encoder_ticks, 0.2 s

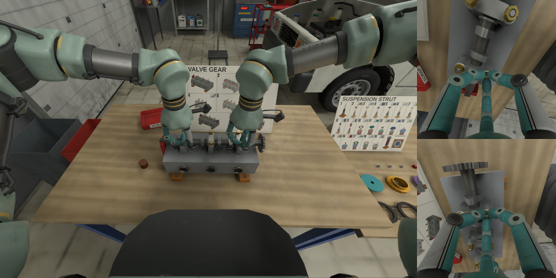R joints 120 25 -123 110 -91 76 88, 454 -110 1013, 0 0 -100, -80 60 0, 7, tips 0 -11 146, 10 5 146, -10 6 146. L joints 111 25 -109 108 -102 89 -81, 457 90 1013, 0 0 -100, -68 -73 0, 7, tips 0 11 146, 9 -6 146, -10 -6 146. Torso joints 381. Base. Head 0 48. Camera 107 0 1414, 67 0 -75, 0 -100 0
3412,2328,653,3302,1018,2912,3052,7,0,-11,146,10,5,146,-10,6,146,3307,2337,802,3281,890,3063,1122,7,0,11,146,9,-6,146,-10,-6,146,381,0,0,2048,2047,2593

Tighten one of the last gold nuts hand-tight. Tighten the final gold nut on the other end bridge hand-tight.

3410,2329,658,3303,1016,2916,3349,13,0,10,133,-17,-9,126,13,-8,127,3320,2336,787,3284,905,3046,830,11,0,-8,134,-15,9,127,14,8,127,381,0,0,2048,2046,2592
